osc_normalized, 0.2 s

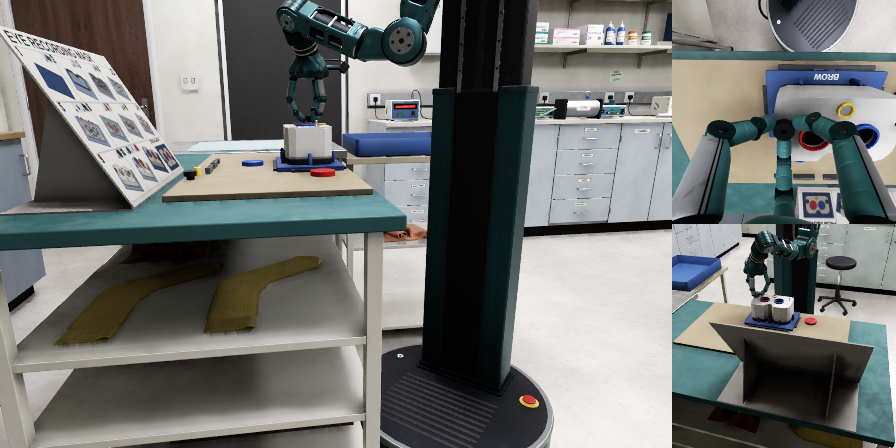R 138 -358 987, 0 0 -100, 96 27 -1, 22, tips 0 -20 151, 17 10 151, -16 9 151. Base. Camera 1046 402 1014, -77 -58 -26, -60 80 -1

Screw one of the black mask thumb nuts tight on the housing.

[0.000, 0.000, 0.000, 0.004, -0.013, 0.657, 0.71, 0.000, 0.000, 0.000, 0.000, 0.000, 0.000, 0.000, 0.000, 0.000, 0.000, 0.000, 0.000]
